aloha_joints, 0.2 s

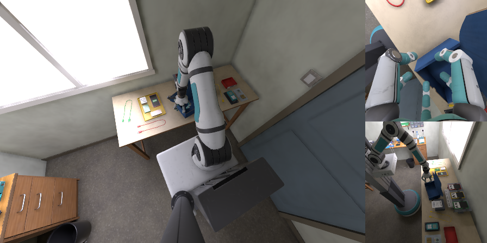R joints 11 45 113 0 23 72, 520 -91 978, 0 0 -100, 12 -99 0, 70, tips 0 -43 147, 41 -13 147, 25 35 146, -25 35 146, -41 -13 146. Torso joints 897. Base. Camera 0 158 1824, 41 -21 -89, -44 -90 0
[0.197, 0.779, 1.967, 0.000, 0.395, 1.249, 0.44, 0.000, -0.043, 0.147, 0.041, -0.013, 0.147, 0.025, 0.035, 0.146, -0.025, 0.035, 0.146, -0.041, -0.013, 0.146, 0.897, 0.000, 0.000, 0.000]

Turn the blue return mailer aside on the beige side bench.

[0.195, 0.822, 1.943, -0.001, 0.376, 1.252, 0.37, 0.000, -0.036, 0.147, 0.034, -0.011, 0.147, 0.021, 0.030, 0.146, -0.021, 0.030, 0.146, -0.035, -0.011, 0.146, 0.897, 0.000, 0.000, 0.000]
